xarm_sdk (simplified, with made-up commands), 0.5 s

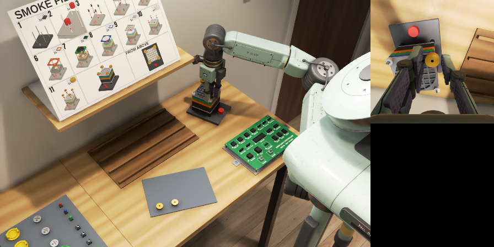R 720 -73 124, 0 0 -100, -24 97 0, 27. Base. Camera -129 732 1164, 54 -44 -71, -62 -78 1
arm.set_servo_cartesian([720.2, -72.9, 124.1, 180.0, -0.1, -166.0])
arm.set_gripper_position(193)
base.move(0.0, 0.0, 0.0)

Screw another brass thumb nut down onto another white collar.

arm.set_servo_cartesian([720.1, -73.0, 123.5, 180.0, -0.1, -105.9])
